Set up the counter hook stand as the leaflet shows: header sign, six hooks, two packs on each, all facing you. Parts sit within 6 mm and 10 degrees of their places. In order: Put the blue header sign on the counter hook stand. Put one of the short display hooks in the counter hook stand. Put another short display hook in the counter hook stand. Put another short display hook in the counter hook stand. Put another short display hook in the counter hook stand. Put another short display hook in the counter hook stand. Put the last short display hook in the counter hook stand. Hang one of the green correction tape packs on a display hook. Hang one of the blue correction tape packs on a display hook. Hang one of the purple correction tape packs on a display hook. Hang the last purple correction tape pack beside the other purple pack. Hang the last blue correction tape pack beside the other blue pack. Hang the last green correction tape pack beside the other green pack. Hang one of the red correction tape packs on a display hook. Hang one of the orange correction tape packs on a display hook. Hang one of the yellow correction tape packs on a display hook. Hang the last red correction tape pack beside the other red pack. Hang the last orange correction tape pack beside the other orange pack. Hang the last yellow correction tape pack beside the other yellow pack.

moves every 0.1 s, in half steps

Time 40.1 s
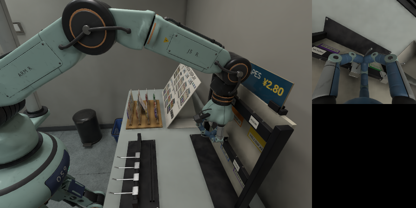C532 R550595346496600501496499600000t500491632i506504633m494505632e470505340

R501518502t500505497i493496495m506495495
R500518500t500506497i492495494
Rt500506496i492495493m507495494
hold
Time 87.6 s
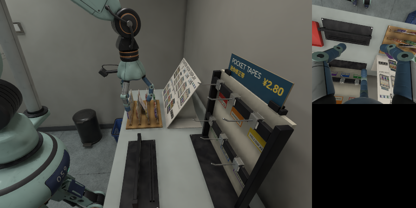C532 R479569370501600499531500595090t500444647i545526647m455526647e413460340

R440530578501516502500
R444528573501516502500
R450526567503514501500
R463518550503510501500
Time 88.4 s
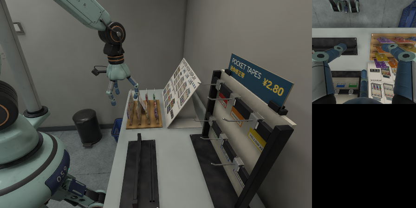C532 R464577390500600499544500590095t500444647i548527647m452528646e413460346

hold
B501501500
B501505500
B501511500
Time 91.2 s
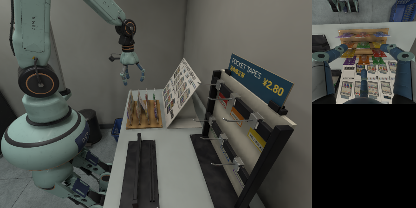C532 R467577439500600499548501588084t500450646i543525647m457525646e417461395

R527510528495528496500t500512500i489494500m510494500
R530512533495532496500t500511500i490494500m510494500
R532512536495534496500t500512500i490494500m510494500
R535514537494534494500t500512500i490494500m510494500
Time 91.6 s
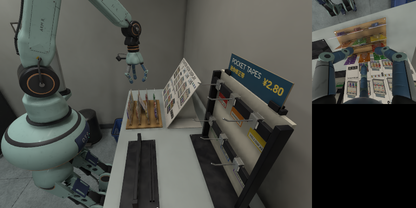C532 R474579446502600495567503574056t500464646i531518647m469518647e423465402

R535514537494534494500t500512500i489494500m510494500
R532514536496534493500t500512500i489494500m510494500
R534512535495536492500t500511500i489494500m510494500
R534512535495536492500t500502499i497498499m503498499
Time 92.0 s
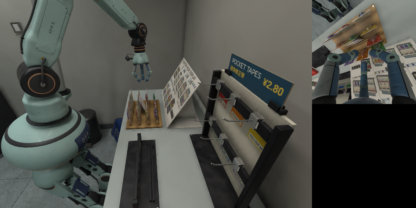C532 R481582452504599490582503557032t500477647i521512647m478512647e430470410

R533514538496534493500t500506498i492495497m508495497
R533514538497534492500t500501499i498499499m502499499
R534514535496534490500t500507498i492496497m507496497
R534514535495534489500t500509497i489494495m511494495
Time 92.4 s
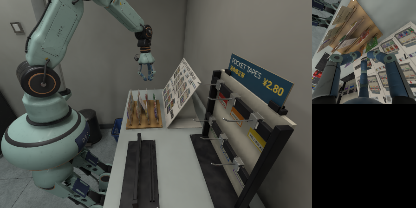C532 R490585461506599484595499530017t500483645i514508645m485508645e436477418

R534516535496534490500t500511495i486492492m513493493
R529530531497528492500t500497502i503501502m497502502
R522546524497522492500t500498502i501500502m499501502
R512544511500512496500t500493504i509505505m493505505
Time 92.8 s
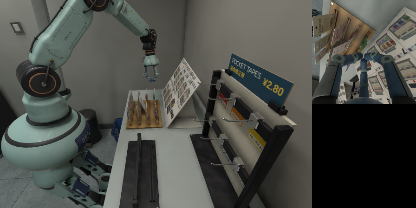C532 R496591468508598479599493508007t500487645i509505643m490506643e441485426

R505534504501504497500
R500518500
hold
hold
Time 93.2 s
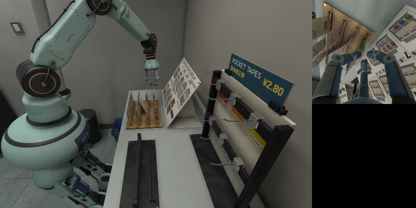C532 R497596468509597479600492506017t500484646i515508646m486508646e443488428

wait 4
R499500498
hold
hold
hold
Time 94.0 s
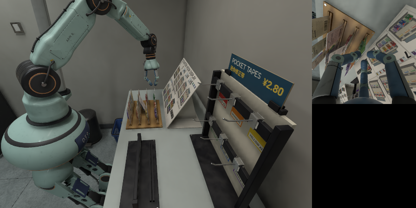C532 R496596468509597479599492506017t500483646i515508646m486509646e443487428

R501510497
R503520493
R505526492501498502500
R505526492
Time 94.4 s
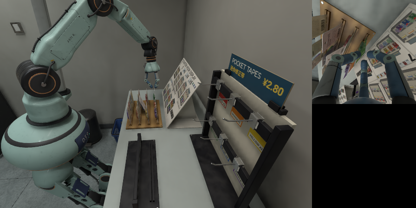C532 R497600467508598480599493507017t500483646i515508646m486509646e444489428

R503524493
R502520496
R501512497
hold
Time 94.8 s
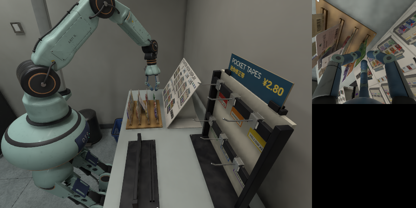C532 R497604466508598480599493507017t500483646i515508646m486509646e445490428

R500500500
hold
Rt500505500i497498500m503498500
hold
Rt500505500i496498500
Rt500505500i496498500m503498500
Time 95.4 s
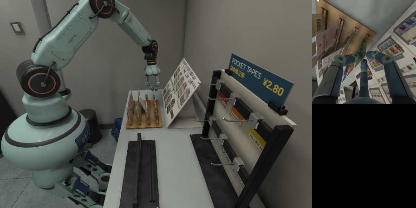C532 R497604466508598480599493507010t500488646i512507646m488507646e445490428

Rt500505500i496498500m503498500
Rt500505500i496498500m503498500
Rt500499500i496497500m504498500
Ri495497500m499500500
